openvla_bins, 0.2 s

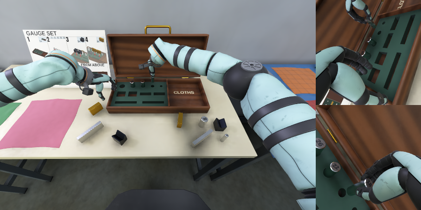R -29 -156 649, 0 62 78, -26 -76 60, 11, tips 13 28 104, 17 53 105, 4 52 105. L -207 -50 525, -1 63 78, -50 67 -55, 50, tips 12 -8 105, 18 -71 106, 3 -71 105. Base. Head 0 43. Camera 517, 0 -63 -77

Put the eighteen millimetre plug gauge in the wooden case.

126 137 141 128 128 128 0 128 128 128 128 128 128 128 128 128 128 128 128 128 128 128 160 128 128 128 128 128 128 128 128 128 128 128 128 128 128
